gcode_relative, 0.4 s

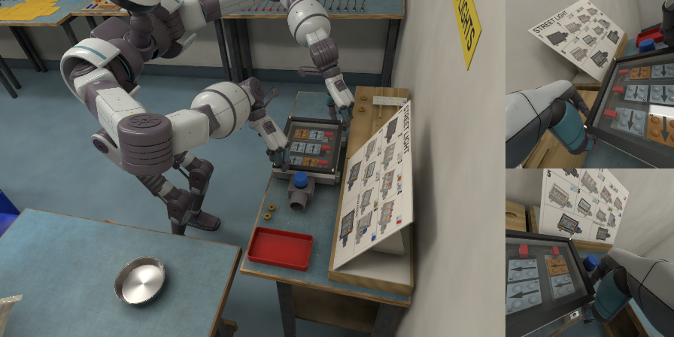R 635 -109 898, 2 -2 -100, 79 -61 3, 26, tips 18 26 152, 22 91 154, 9 54 83. L 778 147 898, 3 -2 -100, -80 60 -4, 25, tips 18 -26 153, 22 -89 154, 8 -54 83. Base. Camera 995 -906 1769, -35 61 -71, 91 39 -12

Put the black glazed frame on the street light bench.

T1 G91 G1 X-0.7 Y0.1 Z9.4 A-0.2 B0.2 C-0.2 S11.4
T1 M100 (thumb) 1.1 0.4 0.0
T1 M100 (middle) 0.0 1.1 -3.2
T2 G91 G1 X1.4 Y-1.0 Z9.8 A-0.3 B-0.2 C-0.2 S10.0
T2 M100 (thumb) 2.0 -1.5 -0.5
T2 M100 (middle) 0.9 -1.1 -3.2
